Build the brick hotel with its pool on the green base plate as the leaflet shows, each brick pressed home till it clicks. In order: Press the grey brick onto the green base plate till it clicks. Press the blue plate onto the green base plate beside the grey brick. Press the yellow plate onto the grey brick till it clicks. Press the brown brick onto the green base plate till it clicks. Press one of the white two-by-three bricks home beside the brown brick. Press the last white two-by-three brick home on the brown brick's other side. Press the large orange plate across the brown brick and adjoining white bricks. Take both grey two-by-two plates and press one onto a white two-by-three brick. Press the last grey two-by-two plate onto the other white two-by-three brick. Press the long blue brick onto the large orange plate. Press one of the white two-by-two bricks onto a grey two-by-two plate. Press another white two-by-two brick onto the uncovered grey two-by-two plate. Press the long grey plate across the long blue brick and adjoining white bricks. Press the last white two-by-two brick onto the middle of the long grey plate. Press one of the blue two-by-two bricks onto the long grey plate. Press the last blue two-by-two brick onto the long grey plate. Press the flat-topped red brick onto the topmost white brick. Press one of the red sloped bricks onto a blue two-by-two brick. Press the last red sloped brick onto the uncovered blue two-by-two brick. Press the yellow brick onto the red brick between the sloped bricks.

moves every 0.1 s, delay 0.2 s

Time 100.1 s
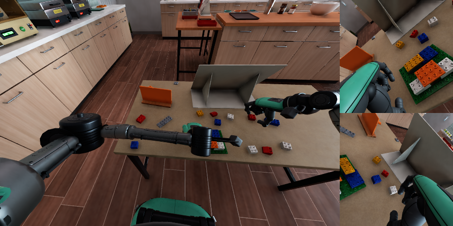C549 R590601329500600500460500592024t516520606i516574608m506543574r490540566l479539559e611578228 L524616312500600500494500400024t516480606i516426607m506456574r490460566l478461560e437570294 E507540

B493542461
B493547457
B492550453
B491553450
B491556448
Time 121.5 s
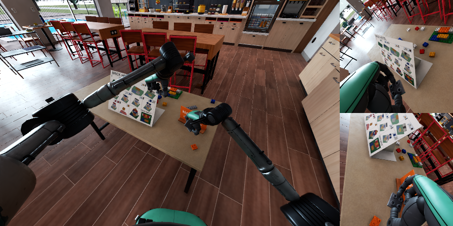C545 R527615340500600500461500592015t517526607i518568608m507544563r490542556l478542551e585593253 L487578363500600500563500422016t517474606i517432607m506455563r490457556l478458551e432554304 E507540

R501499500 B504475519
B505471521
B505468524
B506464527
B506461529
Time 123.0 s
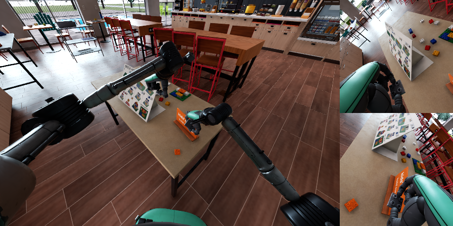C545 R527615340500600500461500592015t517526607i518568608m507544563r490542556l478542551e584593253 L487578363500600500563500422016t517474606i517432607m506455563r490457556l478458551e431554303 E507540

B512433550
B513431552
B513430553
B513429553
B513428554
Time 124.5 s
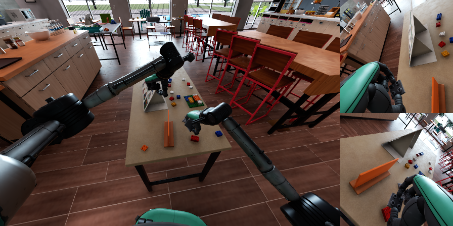C545 R527615340500600500461500592015t517526607i518568608m507544563r490542556l478542551e585593254 L487578363500600500563500422016t517474606i517432607m506455563r490457556l478458551e431554304 E507540

B513429553
B513430553
B513431552
B512433550
B512435548
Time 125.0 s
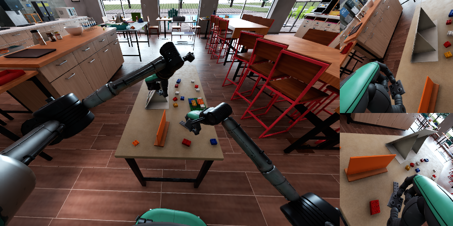C545 R527615340500600500461500592015t517526607i518568608m507544563r490542556l478542551e584593254 L487577363500600500563500422016t517474606i517432607m506455563r490457556l478458551e431554304 E507540

B511438547
B511440546
B510442544
B510443542
B509446540
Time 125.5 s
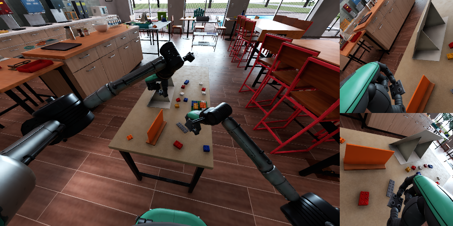C545 R527615340500600500461500592015t517526607i518568608m507544563r490542556l478542551e584593253 L487578363500600500563500422016t517474606i517432607m506455563r490457556l478458551e431554304 E507540

B509449538
B508453536
B508455533
B507458531
B506462529
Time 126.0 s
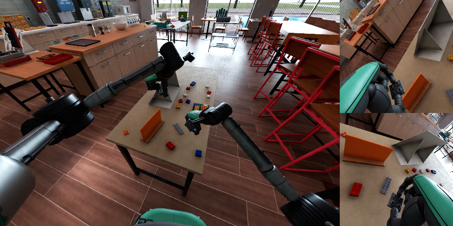C545 R527615340500600500461500592015t517526607i518568608m507544563r490542556l478542551e584593253 L487578363500600500563500422016t517474606i517432607m506455563r490457556l478458551e431554304 E507540

B505465526
B505468523
B505472521
B504476519
B503479516
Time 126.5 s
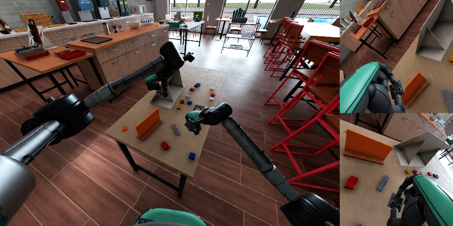C545 R527615340500600500461500592015t517526607i518568608m507544563r490542556l478542551e584593253 L487578363500600500563500422016t517474606i517432607m506455563r490457556l478458551e431554304 E507540

Lt499494499 B502483513
B502487509
B501491507
B501494504
hold
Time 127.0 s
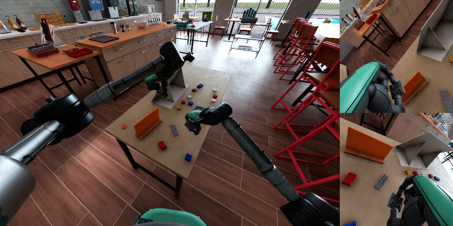C545 R527615340500600500461500592015t517526607i518568608m507544563r490542556l478542551e584593253 L487578363500600500563500422016t516475607i517432607m506455563r490457556l478458551e431554304 E507540

hold
hold
hold
B500498502
B501493506
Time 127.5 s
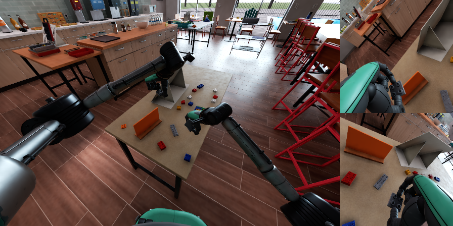C545 R527615340500600500461500592015t517526607i518568608m507544563r490542556l478542551e584593253 L487578363500600500563500422016t516475607i517433607m506455563r490457556l478458551e431554303 E507540

Lt501493497 B503487512
B504481518
B505475524
B506469529
B507463534
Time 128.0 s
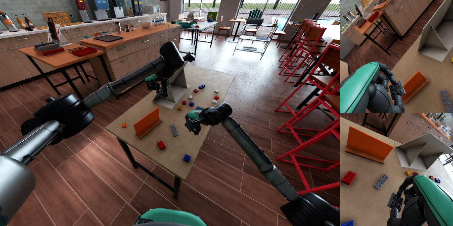C545 R527615340500600500461500592015t517526607i518568608m507544563r490542556l478542551e585593253 L487578363500600500563500422016t516475607i517433607m506455563r490457556l478458551e432554304 E507540

B509458540
B510453545
B511448549
B512444553
B514440557
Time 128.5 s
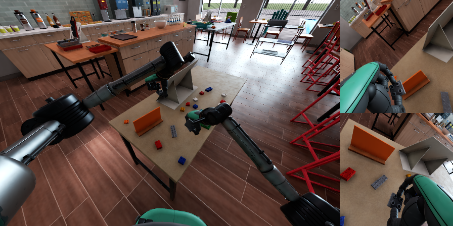C545 R527615340500600500461500592015t517526607i518568608m507544563r490542556l478542551e587593255 L487578363500600500563500422016t516475607i517433607m506455563r490457556l478458551e433554302 E507540

B515436560
B516433563
B516431566
B517430567
B517428568
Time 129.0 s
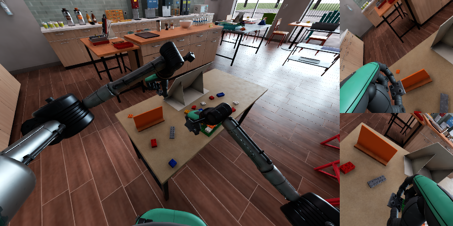C545 R527615340500600500461500592015t517526607i518568608m507544563r490542556l478542551e585593254 L487578363500600500563500422016t516475607i517433607m506455563r490457556l478458551e431554304 E507540

B518427569
B518427570
B518427570
B517428569
B516429567
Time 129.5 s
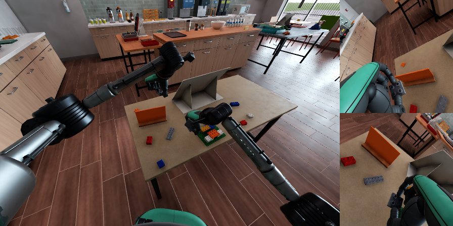C545 R527615340500600500461500592015t517526607i518568608m507544563r490542556l478542551e584593254 L487577363500600501563500422016t516475607i517433607m506455563r490457556l478458551e431554304 E507540

B516431565
Lt502493498 B516433563
Rt502506498m500501500r500501499 B515436561
B514440558
B513444554
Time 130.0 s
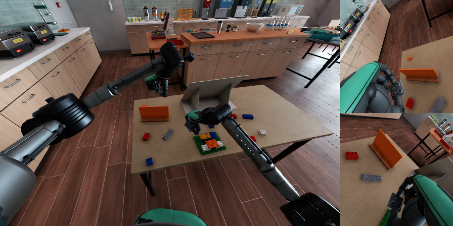C545 R527615340500600500461500592015t517526607i518568608m507544563r490542556l478542551e584593254 L487577363500600501563500422016t517475607i517433607m506455563r490457556l478458551e431554304 E507540

B511448549
B510452545
B509457540
B508462536
B506468530
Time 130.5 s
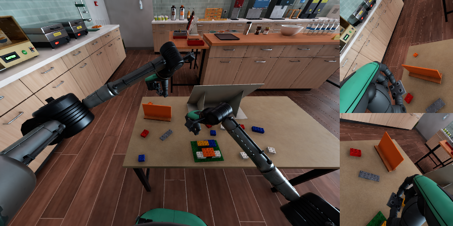C545 R527615340500600500461500592016t519526607i518568608m507545563r490543556l478542551e584593253 L487578363500600500563500422016t518475607i517433607m506455563r490457556l478458551e431554304 E507540

B505474525
B504480519
B503486513
B501492507
hold
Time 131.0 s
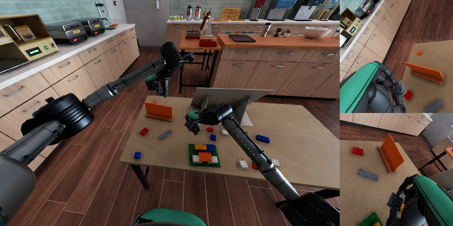C545 R527615340500600500461500592016t519526607i518568608m507545563r490543556l478542551e584593253 L487578363500600500563500422016t518475607i517433607m506455563r490457556l478458551e431554304 E507540

hold
Rt499506498i500494497
hold
hold
R510508493500504501500
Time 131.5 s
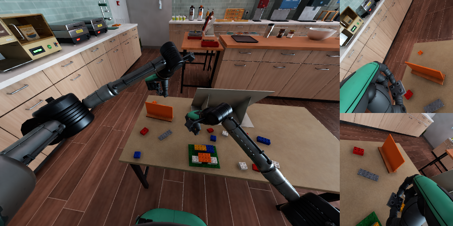C545 R527615340500600500461500592016t519526607i517568608m507545563r490543556l478542551e585593253 L487578363500600500563500422016t518475607i517433607m506455563r490457556l478458551e432554304 E507540

R521516485500509502500 Lt499493497i501506498
R529524478499512502500
R533527476499514502500
R535529475499514503500
R535529475499514503500
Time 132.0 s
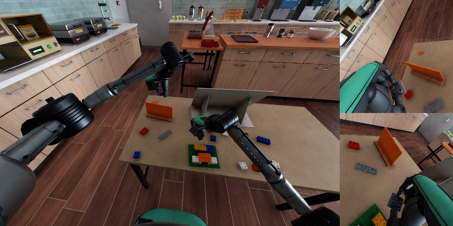C545 R534621335498600499471500596016t518526607i517568607m507545563r490543556l478542551e589595244 L487578363500600500563500422015t517475607i517432607m506455563r490457556l478458551e431554303 E507540

R535529475499515503500
R534528475499515502500
R531526477500513502500
R526523481500511502500
R517518487499507501500
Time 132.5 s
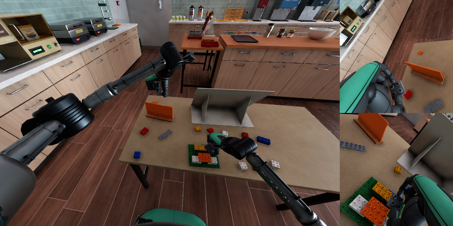C545 R552636322492600499497500600016t518526607i517568607m507545563r490543556l478542551e596595222 L487578363500600500563500422015t517474607i517432608m506455563r490457556l478458551e431554303 E507540

R508513494499504500500
R503508498
hold
hold
hold
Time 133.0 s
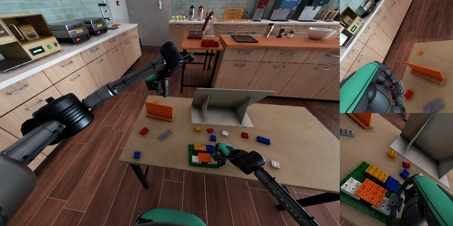C545 R560645316490600500509501600016t518526607i517568607m507545563r490543556l478542551e597593214 L487578363500600500563500422015t517474607i517432608m506455563r490457556l478458551e431554303 E507540

hold
hold
R499499500
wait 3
R498505499499498501500
R496510498498496502500
R496511498499497502500
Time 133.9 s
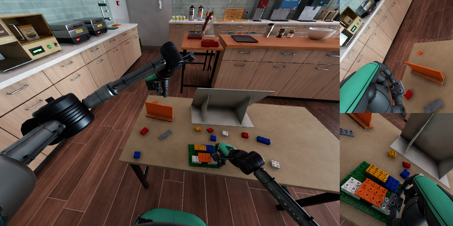C545 R560645316491600500509501600016t518526607i517568607m507545563r490543556l478542551e597594214 L487578363500600500563500422015t517474607i517432608m506455563r490457556l478458551e431554303 E507540

R497510499
R497508500
R499505500
hold
hold
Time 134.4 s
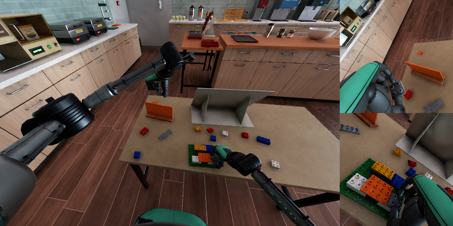C545 R558650316488599498505503600016t518525607i517568607m507545563r490543556l478542551e596594214 L487578363500600500563500422015t517474607i517432608m506455563r490457556l478458551e431554303 E507540

R500500500t499503499i500497499
R500499500t500500501i500499500
Rt500499500i500501500
Rt500498500i500502500
R500499500t500498500i500502500
R500498500t500498500i500502500
R500495500m500499504r500499502l500499501
R500492500t500504499i500497500m499498511r500497511l501497509
R500493500500500496500t500506499i500495500
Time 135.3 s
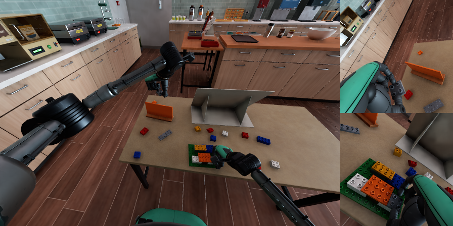C545 R558650316489599498505503600019t518523607i517570608m507545563r490543556l478542551e596594214 L487578363500600500563500422015t517474607i517432608m506455563r490457556l478458551e431554303 E507540

R499497500501500493500
R498499500502500492500t500503500i501495500
R499499500502500493500i501495500
Rt500501500i501495500
Rt500502500i500495500
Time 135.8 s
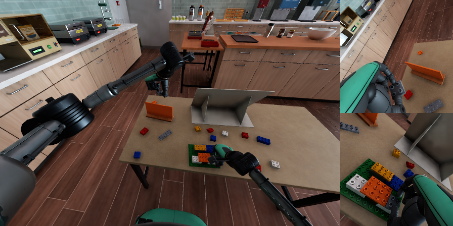C545 R558647316498600500506500600010t518529606i518565608m506543573r490540566l479539560e595595214 L487578363500600500563500422015t517474607i517432608m506455563r490457556l478458551e431554303 E507540

Rt500503500i500495500
Rt500504500i500495500
Rt500504500i501495500
Rt500504500i501495500
Rt500503500i501495500
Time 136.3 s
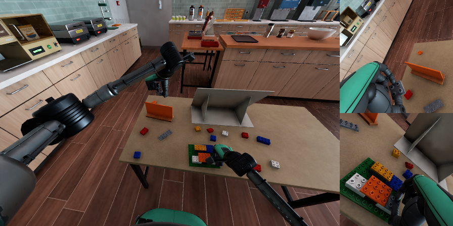C545 R558647316500600500506500600004t517532607i518558608m506543574r490540566l479539560e595595214 L487578363500600500563500422015t517474607i517432608m506455563r490457556l478458551e431554303 E507540

Rt500503500i500496500
R500500500t500503500
R500501500t500503500
Rt500504500
Rt500505499
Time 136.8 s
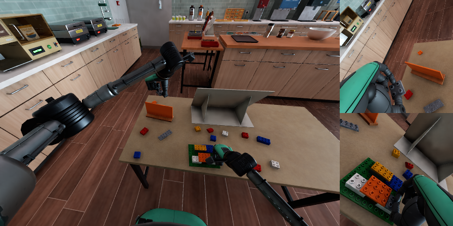C545 R558647316500600500506500600000t518537607i519552608m506543574r490540566l479539560e595595215 L487578363500600500563500422015t517474607i517432608m506455563r490457556l478458551e431554303 E507540

Rt500505499
Rt500502498i500497498r500500499l500501499
R500501499501499500500i501496498m500501498r500500497l500501498
R500502499502499499500m500500497l500500497
R500504499502500499500r500500497l500500497
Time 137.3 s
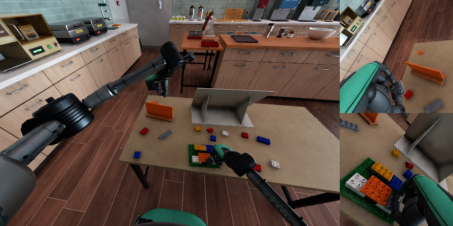C545 R558648316500600500506500600000t517541607i519552608m506543573r490540566l479539560e595595215 L487578363500600500563500422015t517474607i517432608m506455563r490457556l478458551e431554304 E507540

R500508499m500500497r500501498
R500511499r500501498l500501498
R501513498499500500500t501504498i501496498r500501498
R500512498498500500500t501506498i501495498m500500497r500500497l501501498
Rl501501498
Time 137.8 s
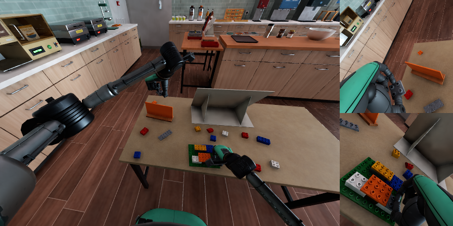C545 R559649317500600503505497600000t517539605i520550606m506543569r490541562l478539556e594595214 L487578363500600500563500422015t517474607i517432608m506455563r490457556l478458551e431554304 E507540

R500508498t501505499i500496499
R500502498t501500501i499502501m500500503r500500502l500500502
R500492499498500500500t500494502i498509502m500500506r500500504l500499502
R500478500498500500500t500492503i498511502m500500506l500499506 Lt502493497
R500470501t500494501i498509501m500500505l500499504
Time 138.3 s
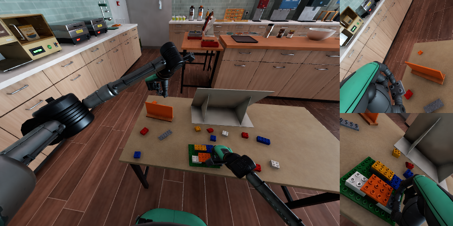C545 R559649316500600502505498600000t517540605i521550606m506543567r490540560l479541554e594595214 L487578363500600500563500422015t517474607i517432608m506455563r490457556l478458551e431554304 E507540

R500471500499500500500t500497500r500500502l500499503
R500480499r500500502
hold
R500498500r500500502
hold
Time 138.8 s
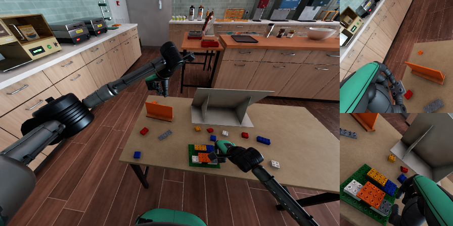C545 R559637316500600500506500600005t518533606i518562608m506543574r490540564l478539559e597594216 L487577363500600500563500422015t518474607i517432608m506455563r490457556l478458551e431554304 E507540

Lt499494498
hold
hold
Rt500497504i499504505m500500504
Rt500485514i498518515m499504520
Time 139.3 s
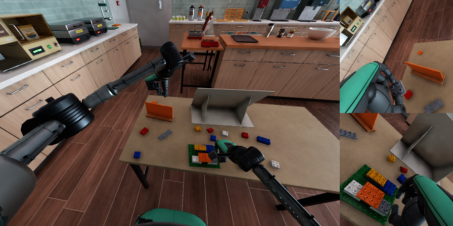C545 R559637316500600500505500600005t517533606i518562608m506543574r490540566l478539559e597594216 L487578363500600500563500422015t518474607i517432608m506455563r490457556l478458551e431554303 E507540

Rt500470518i500532517m498525542
Rt499462512i505534510m498549544
Rt498471504i504524502m500557529
Rt498484499i506512499m502540510
Rt499494499i503505499m502520501
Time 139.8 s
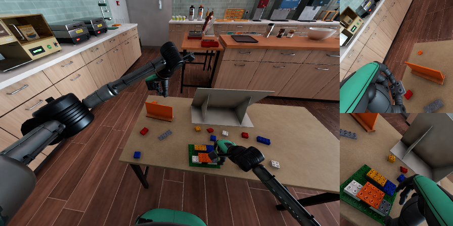C545 R559637316500600500505500600059t517504625i518593626m504565616r490540566l479539559e597594216 L487578363500600500563500422015t517474607i517432608m506455563r490457556l478458551e431554303 E507540

hold
R503500501t499505501i501498501m500498499 L501502498500501500500
R518501507500502500500t499512501i500493500m500491499 L508513491500504499500
R535502513500505500500t500516501i500489500m500489500 L516525482500508499500
R547503518500506500500t500512500i500489500m500488500 L523534476501511499500
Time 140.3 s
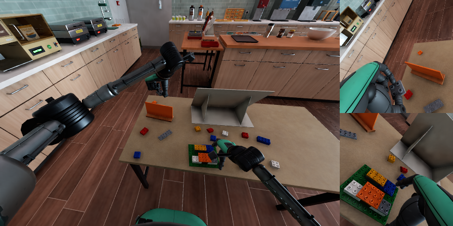C545 R559637316500600500505500600096t515489623i523603625m506605626r490540566l479539559e597594216 L487578363500600500563500422015t517474607i517432608m506455563r490457556l478458551e431554303 E507540

R552504520500507500500t500511500i500489500m500488500 L526538473501513498500
R554504520500507500500t500513500i500488500m500488500 L526540472500514498500
R554503520500507499500t500512500i500489500m500488500e512490511 L525540471500514498500e498518491
R554503520500507499500t500505500i500489500m500489500 L525539472501513498500e499516491
R554503521501508500500t500503500i500495500m500495500 L526539472501513497500e501517491
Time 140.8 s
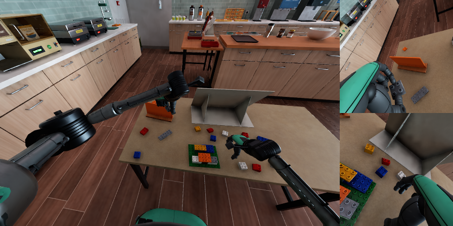C545 R582639325499600499516501599061t515510624i523586626m506587625r490540566l479539559e602590219 L498595351502600501546500411015t517474607i517432608m506455563r490457556l478458551e430564299 E507540

R554504520501508500500t500498500i500499500 L526539472500513497500e503518491
R554504520501508499500t500504500i500499500m500498500r500500499 L525540472500513498500e504517491
R554503521500507499500t500501500r499500500 L525539472501513498500e505516491
R554503520500507499500t500502500m500499500 L525539472501513498500e506515490
R553503520501507499500t500506499i500496499m500496499r500500499l500500499 L526540472500513498500e508515490
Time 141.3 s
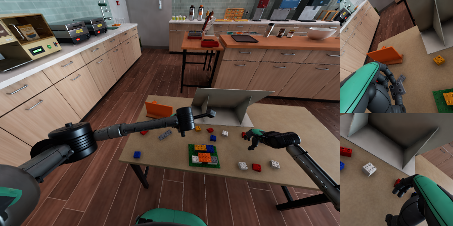C545 R610641335500600500529500596046t515516625i523577626m506577625r490540566l479539559e606586227 L512616337506600501524500403015t517474607i517432608m506455563r490457556l478458551e431573295 E507540

R551503519501507499500t500501500i500499500m501500500r501500500l501500500 L525539473500513497500e509514490
R544503517500506499500 L523537474501513497500e508514491
R534502514500505499500r500500501l500500501 L520532478501511498500e508512492
R519501507 L513525485500507499500e507509494
Rt500499500 L507517492500504499500
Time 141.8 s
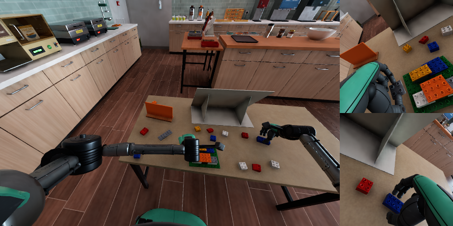C545 R638643346499600499541501591040t515520624i523575625m507575625r491540566l479539559e605582245 L526638322510600501498501400015t517474607i517432608m506455563r490457556l478458551e437582289 E507540

R500500500 L502508497
L500502499
hold
hold
hold
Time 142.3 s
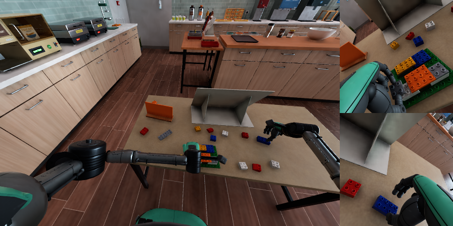C545 R642643347500600500542500591042t515518624i523575626m507576625r490540566l478539560e605581246 L529645319511599501493501400015t517474607i517432608m506455563r490457556l478458551e438583288 E507540

hold
L501504500498500497500
L503508501496501495500
L503510501496501495500
L503510500498501497500
L502508500
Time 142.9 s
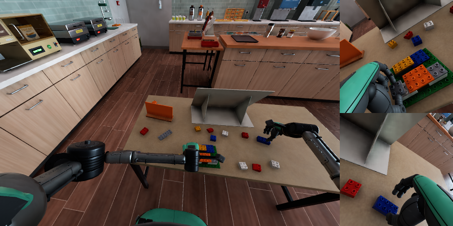C545 R642643347500600500542500591042t515518624i523575626m507576625r490540566l478539560e605581246 L530647319515599497492498400015t517474607i517432608m506455563r490457556l478458551e437584287 E507540

L502505500
hold
L500501500
hold
hold
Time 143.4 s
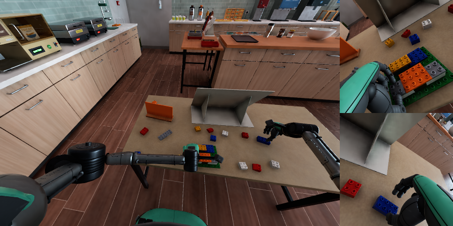C545 R642643347500600500542500591042t515518624i523575626m507576625r490540566l478539560e605581246 L531650319517599496491497400016t517474607i517432608m506455563r490457556l478458551e437585286 E507540

Lt500497499i501503499
L500500499t500500501i500501500
Lt500501500i500499500
L500499500t500502500i500498500
Lt500503500i500497500
L500498500
L500495500m500501504r500502503l500501503
L500492500t500496499i500503500m500501511r500503510l501503509
L500494500500500503500t500494499i500505500
L500497500501500506500i500505500
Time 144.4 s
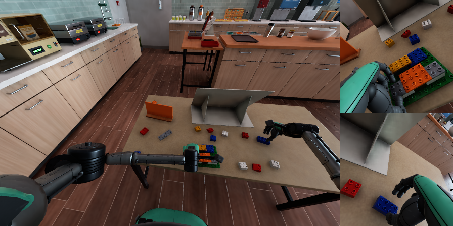C545 R642643347500600500542500591042t515518624i523575626m507576625r490540566l478539560e605581246 L531648319517599496492497400020t517478607i517429608m506456565r490458558l478459552e437585287 E507540

L500498500503500509500t500497500i500505500
L501499500503500510500i501505500e515495505
L501499500502500508500t500499500i500505500
L500499500502500506500t500498500i500505500
Lt500497500i500505500
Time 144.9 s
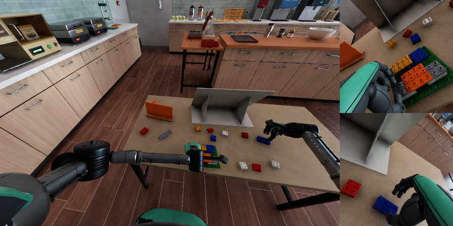C545 R642643347500600500542500591042t515518624i523575626m507576625r490540566l478539560e605581246 L531647319506600498492499400010t517471606i518436608m506456574r490460566l479461560e442584288 E507540

Lt500496500i500505500
L500500500t500496500i500505500
Lt501496500i501505500
Lt500497500i501505500
Lt500497500
